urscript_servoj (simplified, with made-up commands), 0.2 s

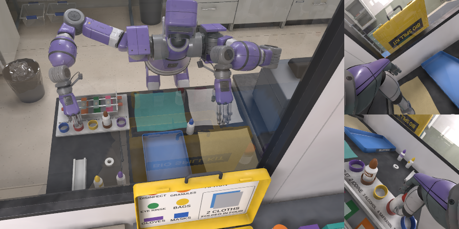R joints 89 121 -66 112 124 -40 -33, 373 -494 75, 1 -1 -100, 97 26 1, 28, tips 16 23 125, 24 65 125, 6 66 126, -10 43 56. L joints 149 36 -77 105 79 -97 67, 546 88 262, 0 0 -100, -100 0 0, 96, tips 15 12 123, 21 -106 124, 4 -106 125, -13 -107 122. Torso joints 237. Base. Camera 1295 -255 1169, -63 14 -76, 16 99 5
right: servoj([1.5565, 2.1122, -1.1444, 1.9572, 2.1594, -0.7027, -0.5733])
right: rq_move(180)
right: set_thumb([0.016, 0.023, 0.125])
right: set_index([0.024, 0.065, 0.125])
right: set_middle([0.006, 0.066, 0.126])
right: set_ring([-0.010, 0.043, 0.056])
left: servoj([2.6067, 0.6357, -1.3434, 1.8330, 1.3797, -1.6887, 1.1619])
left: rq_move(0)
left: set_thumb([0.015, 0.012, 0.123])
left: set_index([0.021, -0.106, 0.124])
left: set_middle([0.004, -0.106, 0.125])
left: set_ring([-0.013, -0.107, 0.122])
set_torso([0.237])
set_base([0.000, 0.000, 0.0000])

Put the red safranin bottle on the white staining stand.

right: servoj([1.5560, 2.1083, -1.1580, 1.9591, 2.1553, -0.6888, -0.5766])
right: rq_move(219)
right: set_thumb([0.017, 0.035, 0.122])
right: set_index([0.023, 0.060, 0.124])
right: set_middle([0.006, 0.060, 0.123])
right: set_ring([-0.010, 0.042, 0.056])
